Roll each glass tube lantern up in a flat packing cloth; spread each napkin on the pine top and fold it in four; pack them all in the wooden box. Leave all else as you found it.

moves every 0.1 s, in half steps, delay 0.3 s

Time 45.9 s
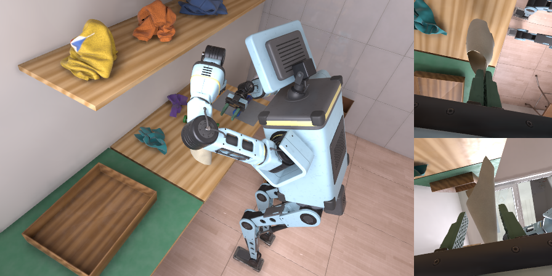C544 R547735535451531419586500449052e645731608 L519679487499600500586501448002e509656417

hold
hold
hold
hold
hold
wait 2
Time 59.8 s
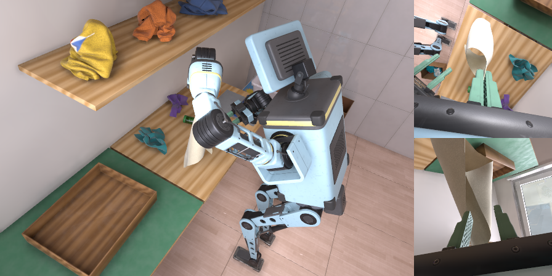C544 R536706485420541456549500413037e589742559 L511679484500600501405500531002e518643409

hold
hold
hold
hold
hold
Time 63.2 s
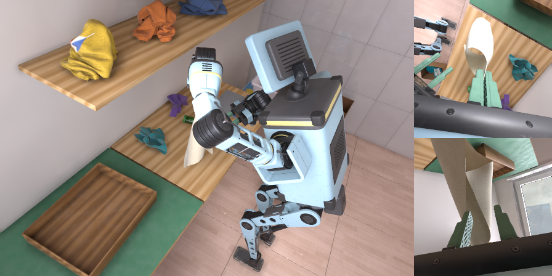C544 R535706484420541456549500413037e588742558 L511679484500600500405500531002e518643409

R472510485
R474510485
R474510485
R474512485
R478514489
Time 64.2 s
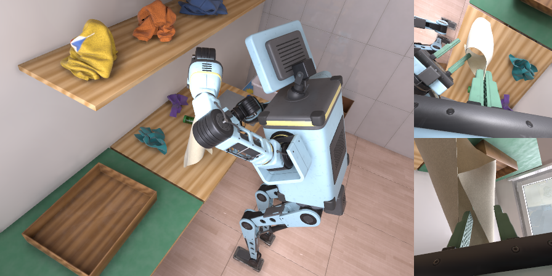C544 R521713477420541456549500413037e588743554 L511679484500600500405500531002e518643409

R501526503
R500526500e512508512
R500524500e509504512
R499522502e507502511
R500518500e504498512
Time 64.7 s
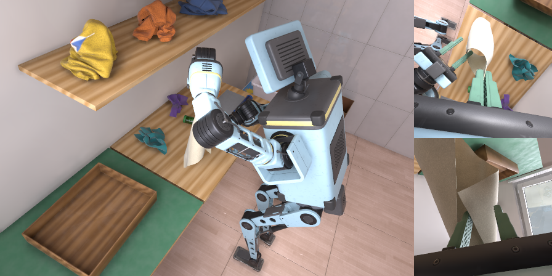C544 R521719477420541456549500413037e591745555 L511679484500600501405500531002e518643409

R500510500e499494513
R502504501
hold
R500500500
hold
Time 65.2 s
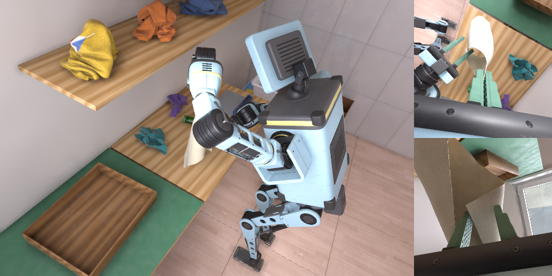C544 R521724477420541456548500413037e592746559 L511679484500600501405500531002e518643409

hold
hold
hold
hold
R500500500500500500463
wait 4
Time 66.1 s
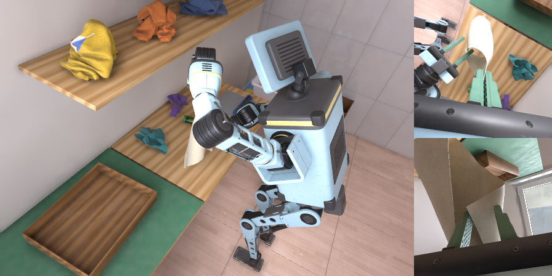C544 R521724477420541456549500413025e592746559 L511679484500600501405500531002e518643409

hold
hold
hold
hold
hold
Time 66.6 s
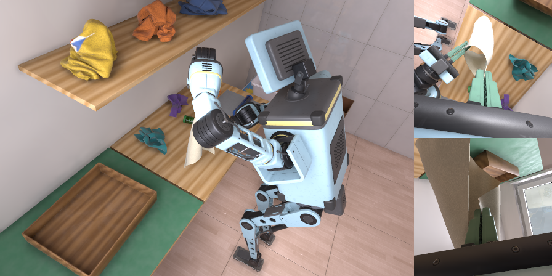C544 R521724477420541456549500413002e592746559 L511679484500600500405500531002e518643409

hold
hold
hold
hold
hold
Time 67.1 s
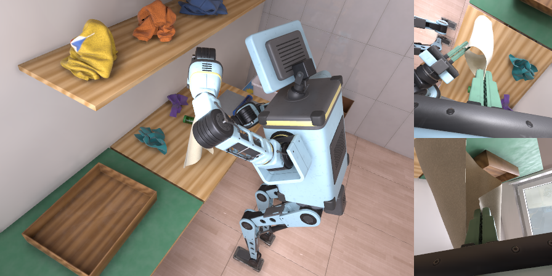C544 R521724477420541456549500413002e592746559 L511679484500600500405500531002e518643409

hold
hold
hold
hold
hold
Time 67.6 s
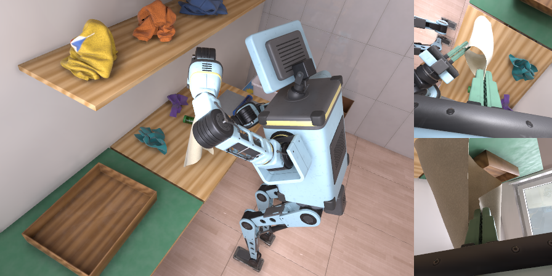C544 R521724477420541456549500413002e592746559 L511679484500600500405500531002e518643409

hold
hold
hold
hold
hold
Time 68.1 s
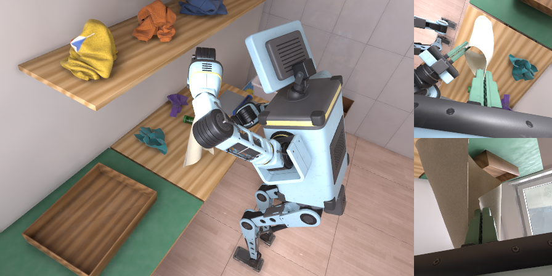C544 R521724477420541456549500413002e592746559 L511679484500600500405500531002e518643409

hold
R501498498499500497500 L500502500
R502496497496502495500 L498504499501498503500
R502494497492504493500 L497508498
R505492496489504491500 L496510500502498504500
R507490492487506487500 L493514500504498505500
R507488492483508485500 L491518499504498505500
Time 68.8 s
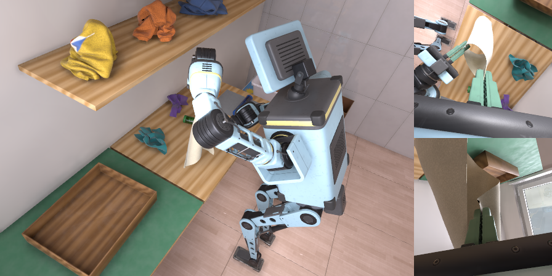C544 R521724477421542456548498412002e592745558 L510680484499600501405499531002e518643408

R508486491480510483500 L490522497503496507500
R509482489477510479500e490494482 L489522498505496508500e491518488
R510482487477510479500e483482494 L489522498505496508500e488524488
R509484489477510479500e479480499 L488522500505496508500e490522489
R509484489477510479500e482480499 L488522500505496508500
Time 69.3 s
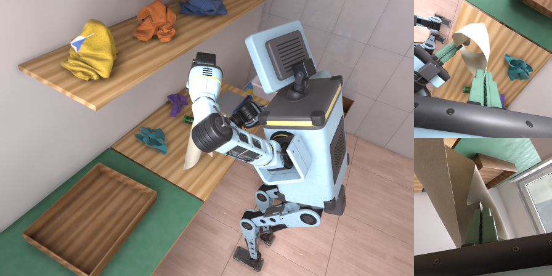C544 R523721475423545454541480411002e591747552 L508684483495600503404494529002e517645406

R509482489477508479500e482480499 L489522498505496508500
R510480487477508479500e482478499 L488522497505496508500
R508484486477510479500e484480500 L488524497504496505500e492524490
R508484486479512480500e482478499 L484522500504496505500e487530495
R507488485479512480500e482478499 L478524501504496505500e490526494
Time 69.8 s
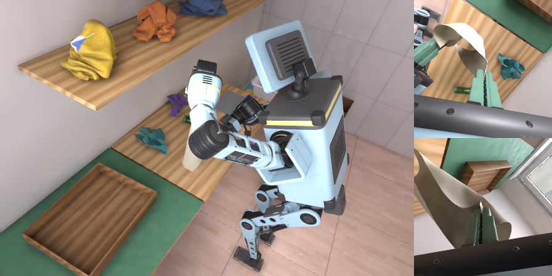C544 R526716472428549451527454415002e586742551 L505690483488599508404486525002e515650403

R506486483481512481500e483476497 L474522501504494505500
R504488481483512482500e481474496 L471522501504494505500
R502490480487512483500e481472493 L467522501502494504500
R502494480487512483500e481472493 L461522502502494501500
R501492479487514483500e481470493 L458522503503494502500
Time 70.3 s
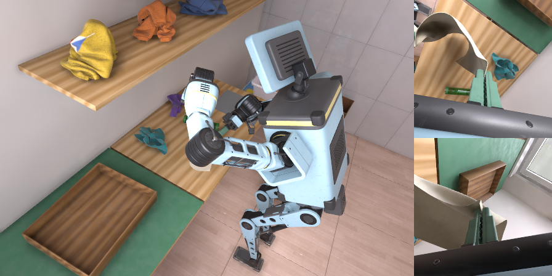C544 R528712468432552449508435424002e582736551 L500696483483598511404481520002e513655401

R501494479489514484500e480468490 L460522504503492502500
R501494479490512485500e481468493 L463518503503492502500
R501496482489512487500e484470495 L466518503502494501500
R501496487490510489500e488474497 L471516501502496501500
R502496489493506491500e490480497 L478512501502496501500
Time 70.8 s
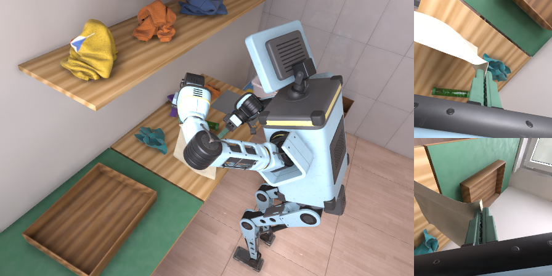C544 R528710462434556450488426433002e576728549 L490702484480597512403479514002e512659401

R501496491497504493500e492482498 L485508502
R501498494498504496500e495484501 L487504502
Re496490502 L492502502501500503500
hold
hold
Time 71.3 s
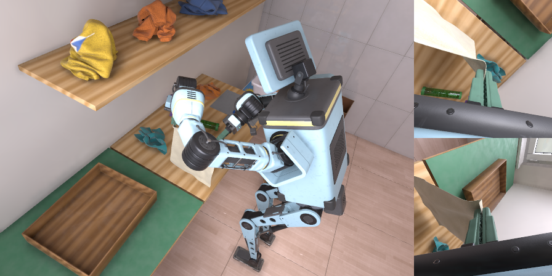C544 R528709459435559452475424440002e573720548 L483706485480597513403479509002e510661402

hold
hold
hold
hold
hold
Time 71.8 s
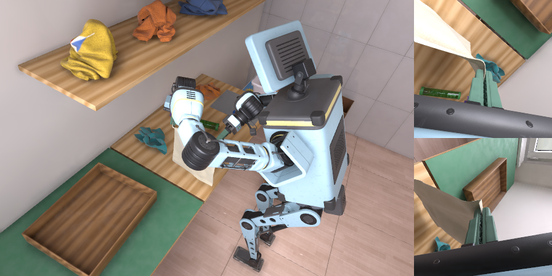C544 R528709459435559453474424441002e573720548 L483706485480597513403478509002e510661403

hold
hold
hold
hold
hold
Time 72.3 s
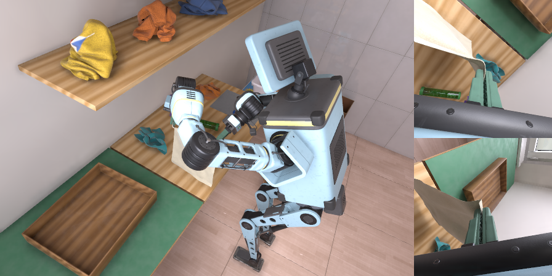C544 R528709459435559453474424441002e573720548 L483706485480597513403478509002e510661403

hold
hold
hold
hold
R500498500498498499500e499494506 L493498503
R495498501e497486512 L488498504
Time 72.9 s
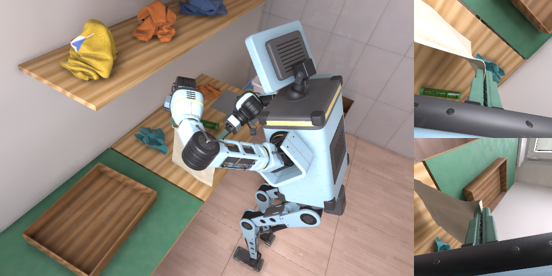C544 R528709459435559453474424441002e573720548 L483706485480597513403478509002e510661403

R484498507497498498500e496476523 L480500509
R477498512498498496500e496470530 L473500514
R473498519496498495500e498470531 L468502518499502502500
R473500521496500495500e501484529 L469504524499504502500
R482508526496500495500 L478512529
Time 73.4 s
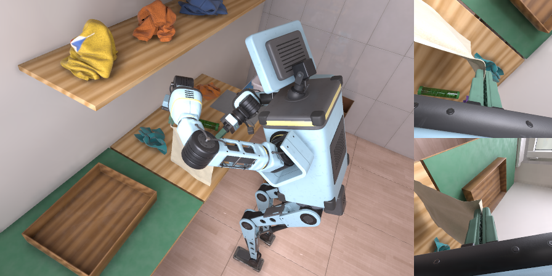C544 R525708460435559451473423442002e572717551 L480706486480597513403478509002e510661404

R493514531498500496500 L490518532499504502500
R508520533499498497500 L504524535499506502500
R518528536499498497500 L514528539499506502500
R524532538500500496500 L519532542498506499500
R524534538500500496500 L521534543498506499500
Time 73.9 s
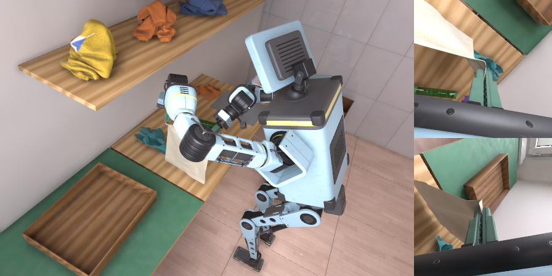C544 R519710467438560450470423444002e573714559 L475709493480597512403479512002e508661411

R524536538 L522536541498506499500
R526538539502498497500 L522538541498506499500
R526542539502498497500 L522542541500506500500
R526546539502498497500e535524539 L520546540500506500500e494510536
R525548536502498497500e536522540 L521548538498506499500
